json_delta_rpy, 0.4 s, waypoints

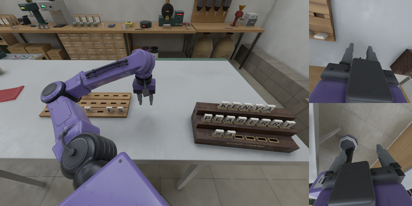R 431 -519 1386, 0 0 -100, -17 -99 0, 94. L 362 374 1147, 1 -1 -100, 68 -73 1, 42. Base. Head 45 46. Camera 107 57 1556, 49 49 -72, 71 -71 0

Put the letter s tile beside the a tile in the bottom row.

{"right": {"position": {"x": 0.1, "y": -0.4, "z": -0.2}, "rotation": {"roll": -0.1, "pitch": -0.1, "yaw": 0.3}}, "left": {"position": {"x": -64.3, "y": 79.6, "z": -4.6}, "rotation": {"roll": 0.3, "pitch": 0.4, "yaw": -2.9}}, "head": {"pan": -0.2, "tilt": -0.1}}
